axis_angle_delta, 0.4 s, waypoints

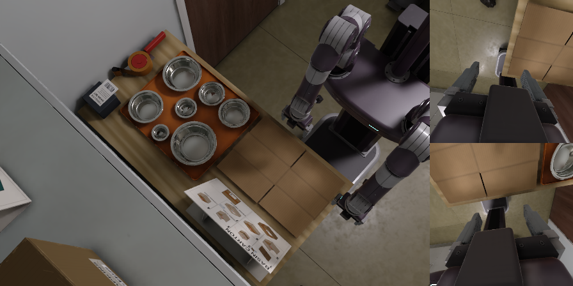R 314 -154 1081, 0 0 -100, 0 -100 0, 94. L 438 194 1065, 0 0 -100, 0 -100 0, 94. Base. Camera 860 86 2649, -17 -25 -95, -69 72 -7

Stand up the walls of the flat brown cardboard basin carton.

right position: 1.7 -1.3 -0.5; rotation: -0.19 -0.33 0.92 16.5; gripper: 5.0
left position: 0.7 -0.3 -0.6; rotation: 0.28 -0.25 -0.93 16.5; gripper: 5.0
base: 0.0 0.0 0.0
